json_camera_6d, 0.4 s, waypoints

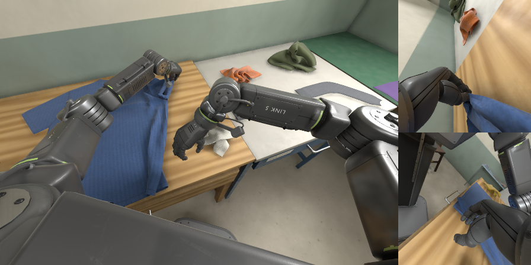R -23 61 456, 0 58 82, -89 37 -27, 30, tips 13 18 104, 18 60 105, 3 61 105, -11 61 103, -23 62 92. L -125 -263 754, -26 21 94, -74 58 -33, 0, tips 12 -35 105, 18 -44 106, 3 -39 106, -11 -38 102, -23 -40 92. Base. Head 14 54. Camera 639, 0 -58 -82
{"right": {"position": [-0.023, 0.061, 0.456], "rotation": [0.461, 0.726, -0.511, -0.887, 0.374, -0.269], "gripper": 0.030, "thumb": [0.013, 0.018, 0.104], "index": [0.018, 0.060, 0.105], "middle": [0.003, 0.061, 0.105], "ring": [-0.011, 0.061, 0.103], "little": [-0.023, 0.062, 0.092]}, "left": {"position": [-0.125, -0.263, 0.754], "rotation": [0.615, 0.789, -0.002, -0.744, 0.579, -0.332], "gripper": 0.000, "thumb": [0.012, -0.035, 0.105], "index": [0.018, -0.044, 0.106], "middle": [0.003, -0.039, 0.106], "ring": [-0.011, -0.038, 0.102], "little": [-0.023, -0.040, 0.092]}, "base": [0.000, 0.000, 0.000], "head": [0.251, 0.951]}

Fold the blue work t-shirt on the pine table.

{"right": {"position": [-0.023, 0.061, 0.456], "rotation": [0.461, 0.726, -0.511, -0.887, 0.374, -0.269], "gripper": 0.031, "thumb": [0.013, 0.018, 0.104], "index": [0.018, 0.060, 0.105], "middle": [0.004, 0.062, 0.105], "ring": [-0.011, 0.061, 0.103], "little": [-0.024, 0.062, 0.092]}, "left": {"position": [-0.123, -0.257, 0.766], "rotation": [0.615, 0.789, -0.002, -0.744, 0.580, -0.332], "gripper": 0.000, "thumb": [0.017, -0.069, 0.085], "index": [0.016, -0.023, 0.096], "middle": [0.005, -0.028, 0.099], "ring": [-0.011, -0.038, 0.102], "little": [-0.023, -0.041, 0.092]}, "base": [0.000, 0.000, 0.000], "head": [0.251, 0.951]}
